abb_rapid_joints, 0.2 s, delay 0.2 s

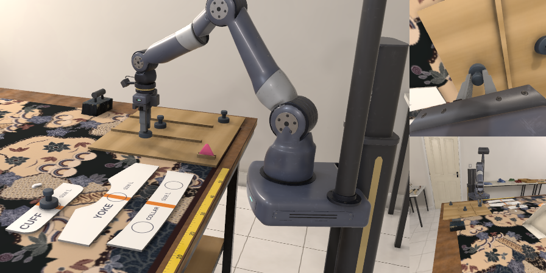R joints 31 44 75 0 61 -14, 498 -265 73, 0 0 -100, -29 -96 0, 25. Torso joints 446. Base. Camera 381 1291 614, -5 -94 -35, -100 4 4
MoveAbsJ [31.1,43.7,75.0,-0.2,61.2,-14.4], vmax, fine, tool0;
g_MoveTo 24.8;
Set_torso [445.7];
Set_base [0.0,0.0,0.0];

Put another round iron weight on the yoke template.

MoveAbsJ [20.3,39.0,81.7,-0.1,59.3,-3.6], vmax, fine, tool0;
g_MoveTo 1.2;
Set_base [0.0,0.1,0.0];
